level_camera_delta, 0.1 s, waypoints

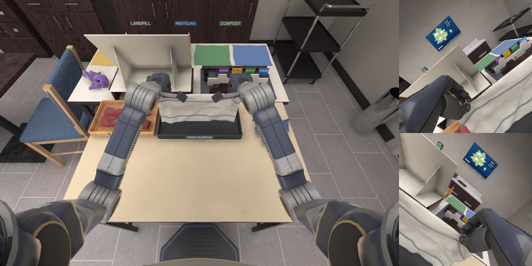R 126 478 509, -2 93 38, -6 -38 92, 0, tips 16 39 124, 21 52 126, 4 50 125, -13 47 122, -27 49 109. L -126 479 510, 2 93 37, -6 37 -93, 0, tips 12 -39 124, 22 -52 126, 3 -54 125, -13 -47 122, -28 -49 109. Base. Head 0 56. Camera 706, 0 83 56, 100 0 0

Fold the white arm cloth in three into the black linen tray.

R500532507500500500501t501516494i499490496m500496498r500501500l500500500 L505527512500500500500t505483494i499510496m500504499r500499500 B500500500 E497499
